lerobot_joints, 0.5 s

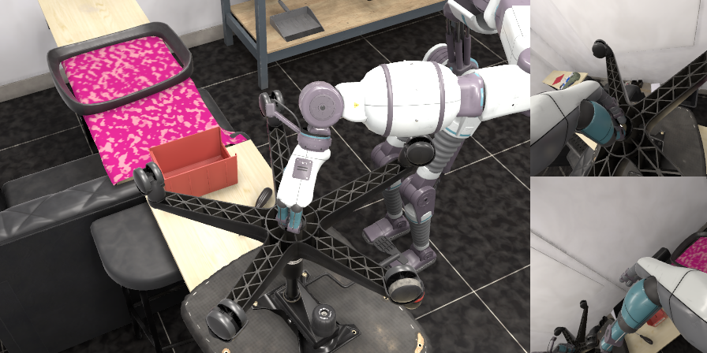R joints 81 62 -21 137 -107 81 -50, 547 -177 730, 40 85 -33, 83 -49 -25, 119, tips 21 -14 152, 30 130 154, 6 130 155. L joints 121 60 -106 85 68 -79 77, 797 516 420, -3 -10 -99, -65 -76 9, 3, tips 21 -46 153, 33 -70 155, 9 -69 154. Torso joints 532. Camera 1181 1247 1388, -28 -64 -72, -90 43 -3
{"right_j1.pos": 81.1, "right_j2.pos": 62.4, "right_j3.pos": -21.0, "right_j4.pos": 136.8, "right_j5.pos": -106.8, "right_j6.pos": 81.3, "right_j7.pos": -50.5, "right_grip.pos": 100, "right_thumb_x.pos": 21.3, "right_thumb_y.pos": -13.6, "right_thumb_z.pos": 151.9, "right_index_x.pos": 29.9, "right_index_y.pos": 129.6, "right_index_z.pos": 153.6, "right_middle_x.pos": 5.8, "right_middle_y.pos": 130.2, "right_middle_z.pos": 154.5, "left_j1.pos": 121.5, "left_j2.pos": 60.1, "left_j3.pos": -105.9, "left_j4.pos": 84.9, "left_j5.pos": 68.1, "left_j6.pos": -78.6, "left_j7.pos": 77.5, "left_grip.pos": 3, "left_thumb_x.pos": 21.4, "left_thumb_y.pos": -45.9, "left_thumb_z.pos": 152.7, "left_index_x.pos": 33.4, "left_index_y.pos": -70.3, "left_index_z.pos": 154.9, "left_middle_x.pos": 8.7, "left_middle_y.pos": -69.3, "left_middle_z.pos": 154.3, "t1.pos": 531.8}

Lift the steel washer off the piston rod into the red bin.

{"right_j1.pos": 81.7, "right_j2.pos": 62.1, "right_j3.pos": -21.1, "right_j4.pos": 136.7, "right_j5.pos": -106.8, "right_j6.pos": 81.7, "right_j7.pos": -50.4, "right_grip.pos": 100, "right_thumb_x.pos": 21.2, "right_thumb_y.pos": -13.5, "right_thumb_z.pos": 151.9, "right_index_x.pos": 30.0, "right_index_y.pos": 129.5, "right_index_z.pos": 153.6, "right_middle_x.pos": 5.7, "right_middle_y.pos": 130.2, "right_middle_z.pos": 154.5, "left_j1.pos": 123.1, "left_j2.pos": 60.6, "left_j3.pos": -109.4, "left_j4.pos": 90.9, "left_j5.pos": 58.1, "left_j6.pos": -79.1, "left_j7.pos": 84.3, "left_grip.pos": 5, "left_thumb_x.pos": 21.5, "left_thumb_y.pos": -46.1, "left_thumb_z.pos": 152.8, "left_index_x.pos": 33.3, "left_index_y.pos": -70.2, "left_index_z.pos": 154.9, "left_middle_x.pos": 9.2, "left_middle_y.pos": -73.8, "left_middle_z.pos": 156.3, "t1.pos": 530.3}
